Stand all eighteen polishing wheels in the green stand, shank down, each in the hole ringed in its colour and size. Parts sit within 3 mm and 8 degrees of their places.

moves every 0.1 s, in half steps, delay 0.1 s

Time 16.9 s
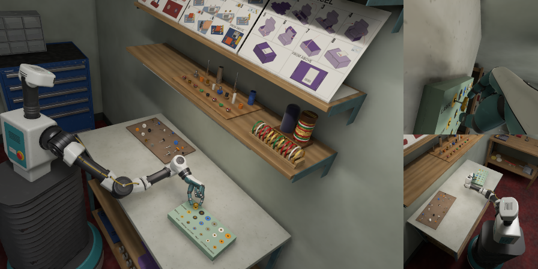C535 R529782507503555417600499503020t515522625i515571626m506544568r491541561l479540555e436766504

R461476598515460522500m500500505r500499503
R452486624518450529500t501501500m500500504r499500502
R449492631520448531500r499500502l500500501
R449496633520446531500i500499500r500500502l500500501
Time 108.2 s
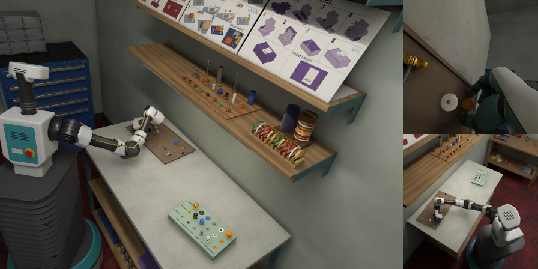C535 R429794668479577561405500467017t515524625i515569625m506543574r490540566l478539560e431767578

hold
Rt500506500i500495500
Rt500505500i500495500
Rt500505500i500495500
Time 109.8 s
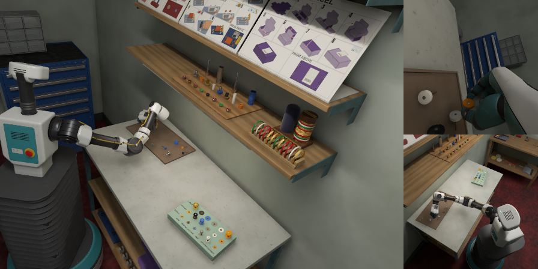C535 R441781672488585551404476517004t515534624i515563625m507544566r490541559l479540553e436760577

R540474514478554525500
R542476514477554525500
R542478514477554525500
R542480514476554523500
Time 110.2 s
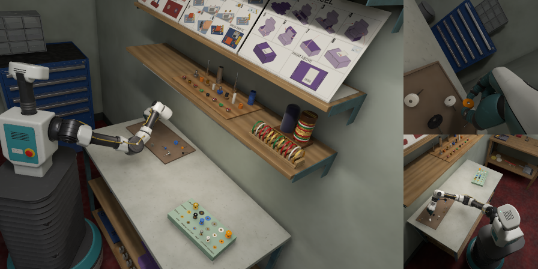C535 R449777675489591541423467554005t515534624i515563625m507545565r490542558l478541553e437758577

R540480514478554523500
R540480514478554523500
R541484512478554525500
R542486514477554525500
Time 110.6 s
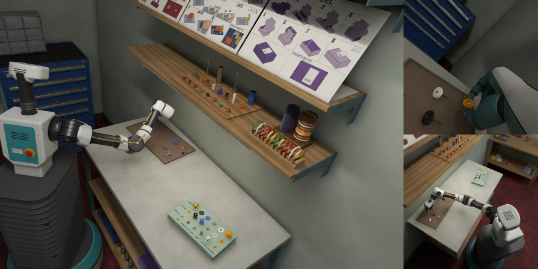C535 R458774677487594530453467582005t515534624i515563625m507545565r490542558l478541553e437757579

R542488514476554523500
R542490514476554523500
R541494512476554523500
R537498511480548520500
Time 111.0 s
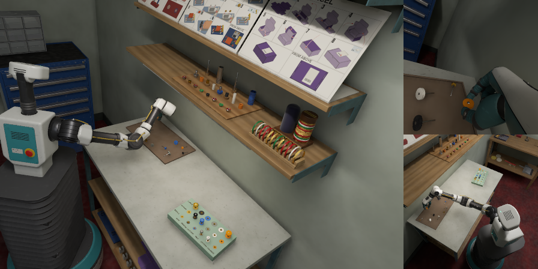C535 R466773680480596521491477597005t515534624i515563625m507545565r490542558l478541553e434756585

R526506507485536515500
R515510503490524510500
hold
R500498498
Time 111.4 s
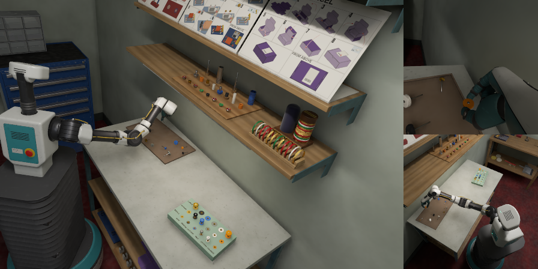C535 R470775681475595517510485598005t515534624i515563625m507545565r490542558l478541553e432755589

hold
hold
B499499496
B497497486
B495494471
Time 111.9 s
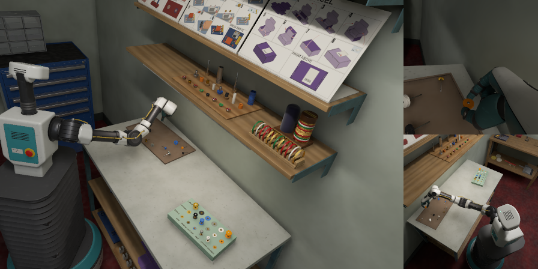C535 R471775680476595517512485598005t515534624i515563625m507545565r490542558l478541553e433755587

B492490456
B489487444
B487486435
B486485429
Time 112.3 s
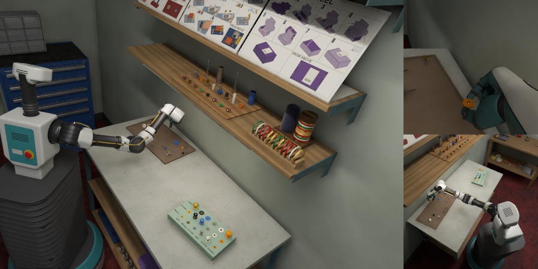C535 R490775658478595520523485596005t515534624i515563625m507545565r490542558l478541553e441755572

B486484427
B486484428
B487486434
B489488443
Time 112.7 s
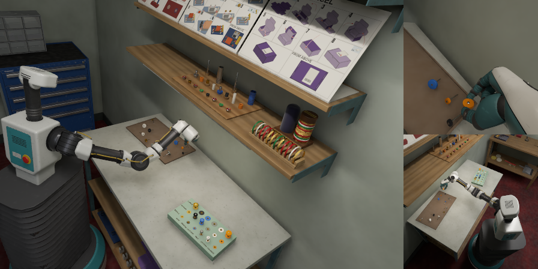C535 R519775607483595525545485588005t515534624i515563625m507545565r490542558l478541553e451755531

B491490455
B494493468
B497497484
B499498491
